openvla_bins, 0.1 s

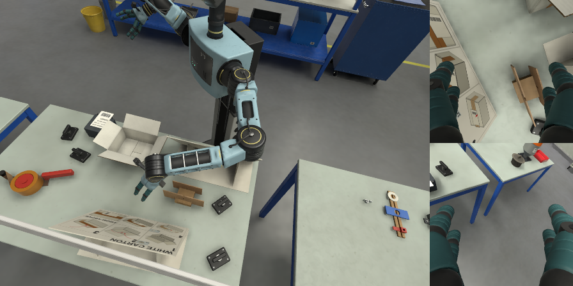R -490 -642 1199, -86 49 17, -48 -87 10, 112, tips 19 -66 131, 19 66 131, -19 66 131, -19 -66 131. L -249 160 869, -30 38 87, 58 -65 49, 112, tips 19 66 131, 19 -66 131, -19 -66 131, -19 66 131. Base. Camera 1835, 8 -57 -81

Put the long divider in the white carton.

128 128 128 128 128 128 255 128 128 128 128 128 128 128 128 128 128 128 128 129 130 127 125 129 128 255 128 128 128 128 128 128 128 128 128 128 128 128 128 128 128
